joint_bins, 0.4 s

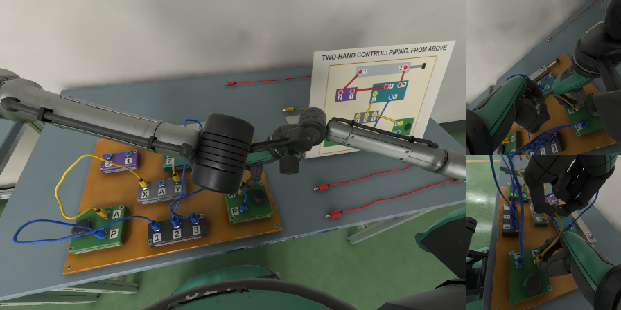R joints 39 63 -55 127 78 -54 1, 334 -91 868, -26 14 -96, 55 83 -3, 0, tips 14 39 124, 25 59 127, 6 49 123, -10 43 56, -22 42 51. L joints 101 17 -100 129 55 -96 115, 337 -41 962, 0 0 -100, -100 -4 0, 0, tips 18 -39 106, 19 -51 108, 7 -45 63, -10 -43 56, -22 -42 51. Torso joints 272. Base. Head -11 49. Camera 117 -16 1316, 57 -13 -81, -20 -98 2

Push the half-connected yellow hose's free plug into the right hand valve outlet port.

128 128 128 128 128 128 128 17 127 122 128 129 135 129 128 131 127 128 128 128 128 128 128 128 128 128 128 128 128 128 68 127 143 129 126 110 129 127 128 136 128 131 134 128 129 132 128 128 128 128 128 128
